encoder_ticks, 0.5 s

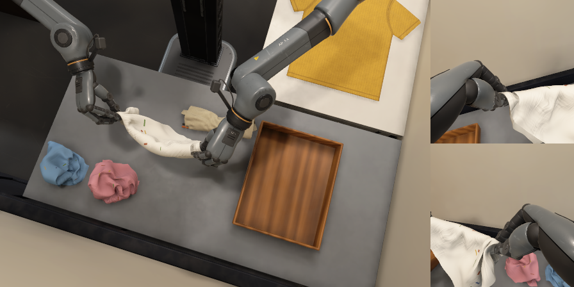R joints 51 60 -76 118 -1 -35 125, 565 13 330, 18 66 -73, 97 -1 22, 0, tips 16 36 125, 24 51 125, 6 52 124, -13 48 121. L joints 11 81 -29 120 42 -26 71, 593 266 335, 25 -46 -85, -97 -9 -23, 0, tips 17 -45 124, 24 -55 126, 6 -47 124, -13 -47 121. Torso joints 820. Base. Camera 721 349 1165, -19 -6 -98, -30 95 0
2628,2730,1179,3390,2036,1654,3469,0,16,36,125,24,51,125,6,52,124,-13,48,121,2178,2969,1718,3410,2527,1748,2860,0,17,-45,124,24,-55,126,6,-47,124,-13,-47,121,820,0,0,2048

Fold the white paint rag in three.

2476,2607,1238,3236,1890,1766,3569,0,19,54,119,23,40,121,6,49,122,-13,48,121,2230,2994,1741,3512,2425,1593,2902,0,21,-72,111,23,-36,118,6,-40,120,-13,-47,121,821,0,0,2048
